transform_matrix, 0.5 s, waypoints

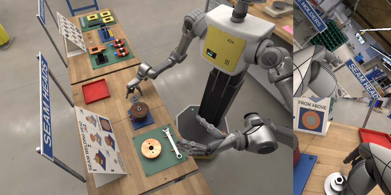R 507 -372 39, 21 31 -93, 83 -56 0, 68, tips 9 -7 134, 16 108 136, 7 47 80, -11 43 71. L 647 224 534, 16 -99 -4, -98 -17 6, 104, tips 9 10 133, 25 -112 135, 7 -113 135, -11 -113 131. Base. Camera 927 370 1121, -35 -49 -80, -75 65 -7
right matrix: 0.515 0.831 0.210 0.507 0.771 -0.556 0.310 -0.372 0.375 0.003 -0.927 0.039; gripper: 0.068; thumb: 0.009 -0.007 0.134; index: 0.016 0.108 0.136; middle: 0.007 0.047 0.080; ring: -0.011 0.043 0.071
left matrix: 0.065 -0.984 0.164 0.647 -0.026 -0.166 -0.986 0.224 0.998 0.060 -0.037 0.534; gripper: 0.104; thumb: 0.009 0.010 0.133; index: 0.025 -0.112 0.135; middle: 0.007 -0.113 0.135; ring: -0.011 -0.113 0.131
base: 0.000 0.000 0.000

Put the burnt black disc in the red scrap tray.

right matrix: 0.512 0.829 0.225 0.515 0.781 -0.558 0.281 -0.342 0.359 0.032 -0.933 0.134; thumb: 0.010 -0.006 0.134; ring: -0.011 0.043 0.072
left matrix: 0.064 -0.984 0.164 0.647 -0.027 -0.166 -0.986 0.224 0.998 0.059 -0.037 0.535
